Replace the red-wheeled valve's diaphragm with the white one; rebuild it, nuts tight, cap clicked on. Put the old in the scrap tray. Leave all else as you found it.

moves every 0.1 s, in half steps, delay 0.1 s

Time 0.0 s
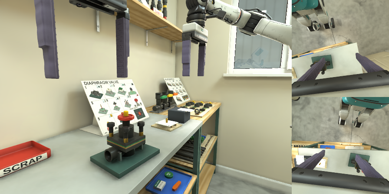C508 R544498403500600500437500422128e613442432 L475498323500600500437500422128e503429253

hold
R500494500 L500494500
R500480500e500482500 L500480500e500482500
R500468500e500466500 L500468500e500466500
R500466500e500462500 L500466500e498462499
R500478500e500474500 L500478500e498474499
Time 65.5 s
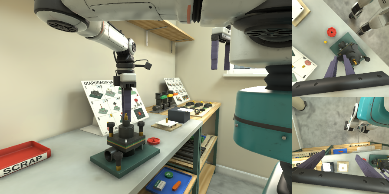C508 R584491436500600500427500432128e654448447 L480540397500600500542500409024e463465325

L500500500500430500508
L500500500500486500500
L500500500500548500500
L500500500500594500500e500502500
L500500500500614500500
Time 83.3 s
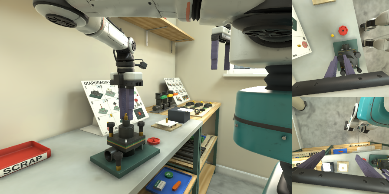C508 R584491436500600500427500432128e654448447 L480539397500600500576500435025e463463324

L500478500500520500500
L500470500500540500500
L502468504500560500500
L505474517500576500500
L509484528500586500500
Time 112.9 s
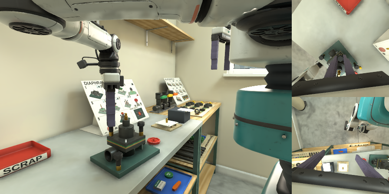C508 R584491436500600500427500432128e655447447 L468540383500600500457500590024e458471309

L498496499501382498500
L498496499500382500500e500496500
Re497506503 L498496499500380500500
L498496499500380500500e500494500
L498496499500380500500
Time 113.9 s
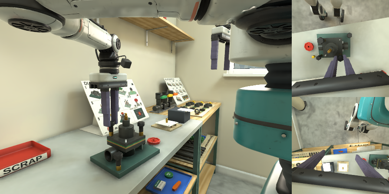C508 R584491437500600500427500432128e655448447 L468540383500600500455500411024e458469309

L500496500500382500500
L500498500500382500500e500490503
L503500500500380500500
L501500498500388500500
L500502500501432498500
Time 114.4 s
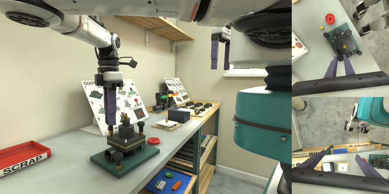C508 R584491436500600500427500432128e654448447 L468539383500600500561500421024e459467309

L499500502501476498500
hold
hold
L500488500499510502500
L500476500499524502500
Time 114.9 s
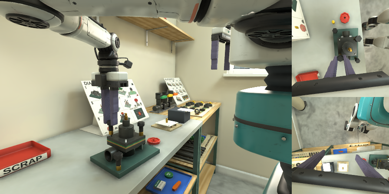C508 R584491436500600500427500432128e654448447 L468539383500600500582500443024e459468308

L498466499500546500500
L494464495500568500500
L479476488500586500500e499492489
L464490484500598500500e498496480
L454504478500604500500e498500478
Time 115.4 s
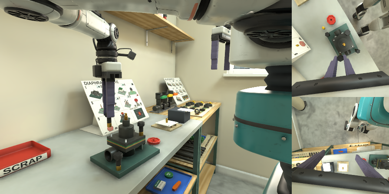C508 R584491436500600500427500432128e654448447 L466531382500600500544500410024e459466307

L454514478499606502500
L467530484499608502500
L482548491499608502500
L494558498500608500500
L498560499500608500500e500520500
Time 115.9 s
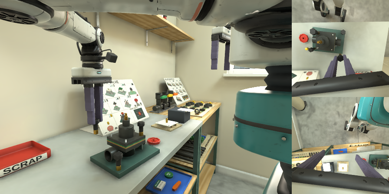C508 R584491436500600500427500432128e654448447 L456538377500600500449500414024e458469302

L500560500502606501500e500516503
L502556501502598501500
L502546501500574500500
L499532502500550500500
L500522500500526500500
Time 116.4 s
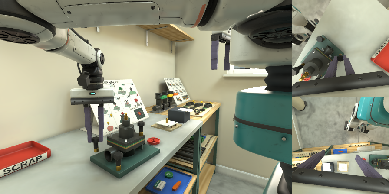C508 R584491436500600500427500432128e654448447 L456553377500600500401500487024e458475303

L500516500
hold
L500502500500500500510
hold
hold
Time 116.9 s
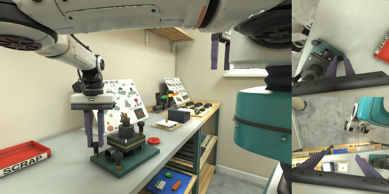C508 R584491436500600500427500432128e654448447 L456557377500600500400500498024e458477303

hold
hold
hold
hold
hold
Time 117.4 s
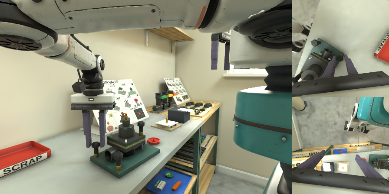C508 R584491436500600500427500432128e654448447 L456557377500600500400500498034e458477303

L500480500502516501500
L500458500502536501500
L500432500500564500500
L503414500497590500500e500462500
L507410501499604502500e501458498
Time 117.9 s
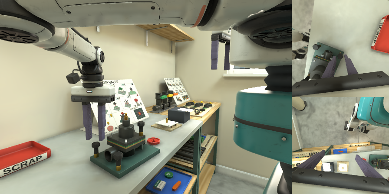C508 R584491436500600500427500432128e654448447 L456548377500600501403500525034e458474302

L516416503500608500500e502464504
L532430505498610499500e502474510
L550440512500612500500e503476515
L568460514500610500500e504484524
L583474518500610500500e505488532
